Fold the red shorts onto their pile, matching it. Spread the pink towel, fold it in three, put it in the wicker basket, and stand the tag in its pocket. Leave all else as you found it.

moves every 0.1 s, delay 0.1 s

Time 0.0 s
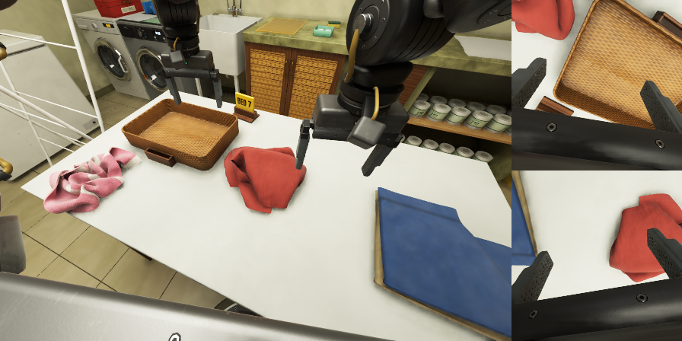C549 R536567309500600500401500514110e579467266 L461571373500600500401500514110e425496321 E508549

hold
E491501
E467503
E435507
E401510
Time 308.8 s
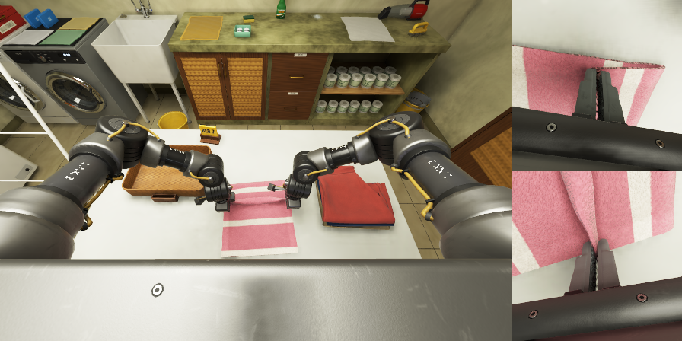C558 R536693333500598521497479598005e584584325 L469693330500598520497480598004e420587325 E500558

hold
hold
R500500500500500500510 L500500500500500500511
hold
hold
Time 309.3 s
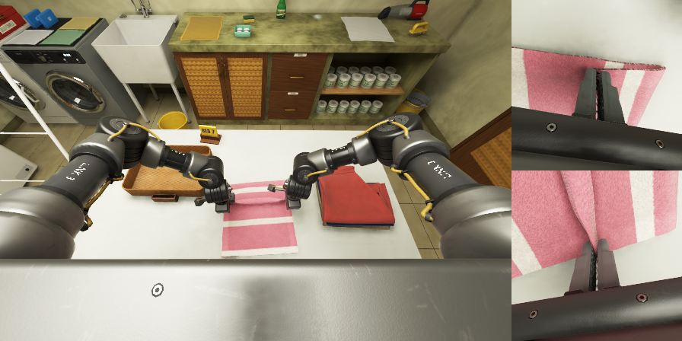C558 R536693333500598521496479598005e584585325 L469693330500598521497479598007e420587325 E500558

hold
hold
hold
hold
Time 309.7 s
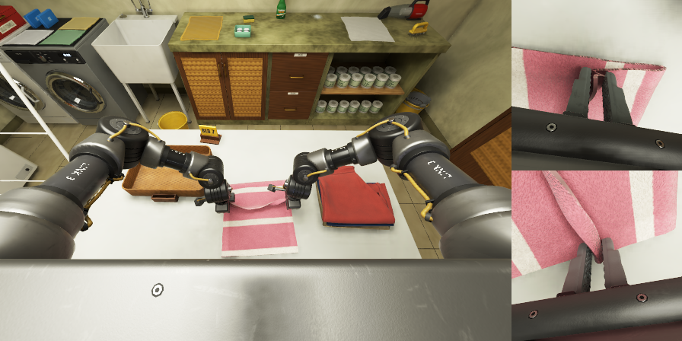C558 R536693333500598521497479598015e584585325 L469693330500598521497479598015e420587325 E500558

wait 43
R500500500500500500515 L500500499500500500515
hold
hold
L500500500
hold
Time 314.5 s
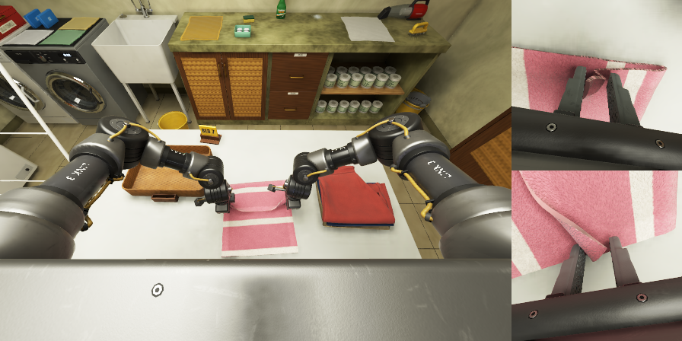C558 R536693333500598521497479598030e584585325 L469693330500598521497479598030e420587325 E500558

hold
R500500499500500500515 L500500500500500500515
hold
hold
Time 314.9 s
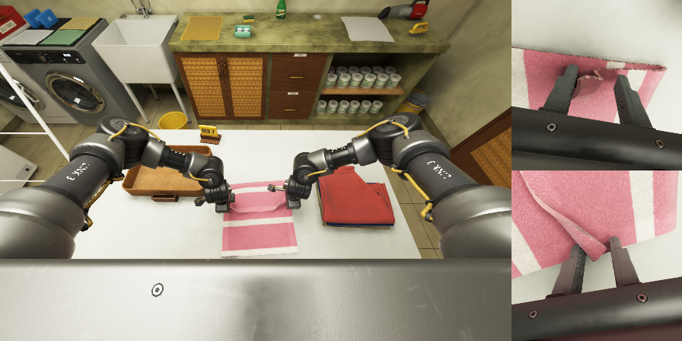C558 R536694333500598521497479598035e584585325 L469693330500598521497479598045e420587325 E500558

hold
hold
hold
R500501496496500500500 L500501496495500500500
R500502492491500500500 L500502491491500500500
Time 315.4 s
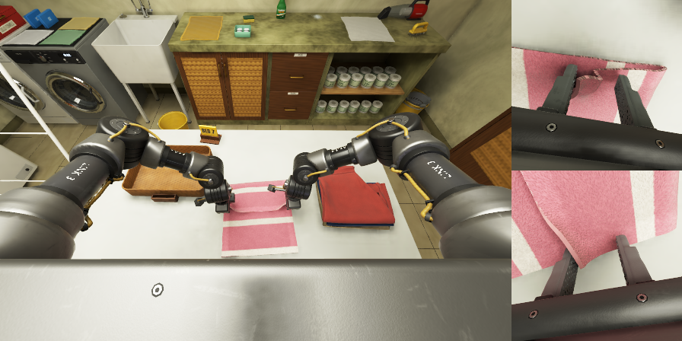C558 R536694333500598521497479598045e584585325 L469694330500598521497479598045e420587325 E500558

R500502489488500500500 L500502489489500501500
R500502488489500500500 L500502488489500501500
R500501487493500500500 L501501487492500500500
R499500486 L500500486
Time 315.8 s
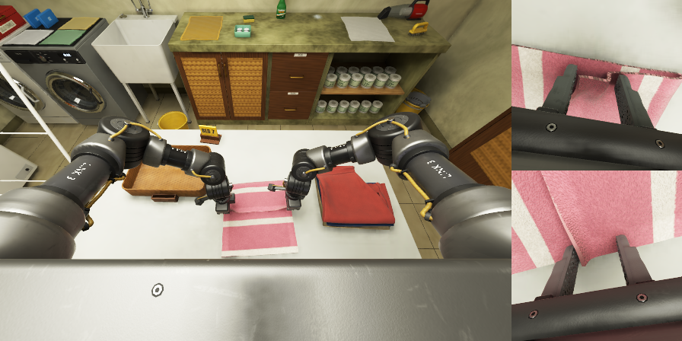C558 R536694329500600507497493600045e584585325 L469694325499600507497493600045e421587325 E500558

R500499485 L500500485
R500500485 L500500485
R500500485 L500500485
R500500486 L500500486
